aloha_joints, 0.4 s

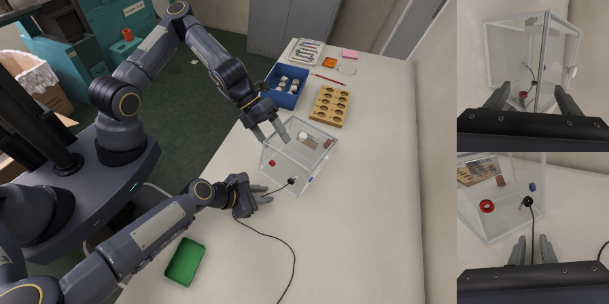R joints -3 83 49 87 35 -33 80, 552 239 29, 56 66 -50, 76 -65 0, 24. L joints 90 53 92 116 86 -36 -64, 512 356 127, 76 -15 -63, 62 -12 78, 78. Torso joints 451. Camera 610 -50 596, -33 51 -79, 85 53 -1
[1.564, 0.925, 1.599, 2.032, 1.494, -0.624, -1.114, 0.71, -0.050, 1.443, 0.861, 1.515, 0.610, -0.569, 1.392, 0.22, 0.451]

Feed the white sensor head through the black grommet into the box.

[1.554, 0.927, 1.587, 2.027, 1.496, -0.630, -1.117, 0.68, -0.045, 1.463, 0.860, 1.509, 0.585, -0.569, 1.399, 0.22, 0.450]
